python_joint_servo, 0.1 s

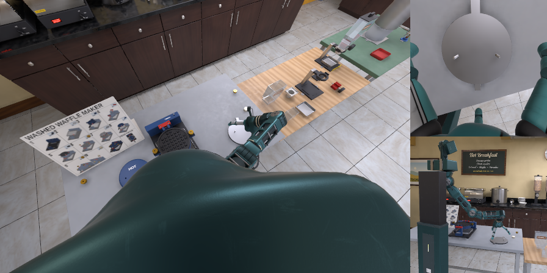R joints 62 34 60 44 -104 71, 384 -374 71, 15 -2 -99, -61 -79 -8, 148, tips 0 -109 135, 94 54 137, -94 54 138. Torso joints 741. Base. Camera 88 -18 814, 41 -13 -90, -30 -95 0
arm.servo_j([1.081, 0.589, 1.049, 0.774, -1.818, 1.235])
arm.gripper.move(0.148)
arm.move_thumb(0.000, -0.109, 0.135)
arm.move_index(0.094, 0.054, 0.137)
arm.move_middle(-0.094, 0.054, 0.138)
torso.move(0.741)
base.move(0.000, 0.000, 0.000)

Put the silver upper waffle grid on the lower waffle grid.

arm.servo_j([1.076, 0.594, 0.945, 0.757, -1.755, 1.155])
arm.move_index(0.095, 0.054, 0.137)
